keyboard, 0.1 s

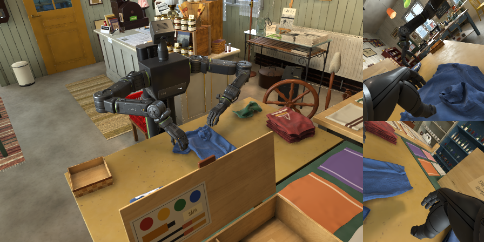R -66 755 1037, 0 100 0, 86 0 -51, 49, tips 13 8 104, 18 70 106, 3 70 105, -10 71 102, -23 72 92. L 110 790 1267, -24 94 -25, 67 34 66, 49, tips 13 -8 105, 18 -70 105, 3 -71 106, -10 -71 102, -23 -72 92. Base. Camera 888, -4 52 86, 100 8 0

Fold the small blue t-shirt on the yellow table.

L> a3 f3 w6 e1
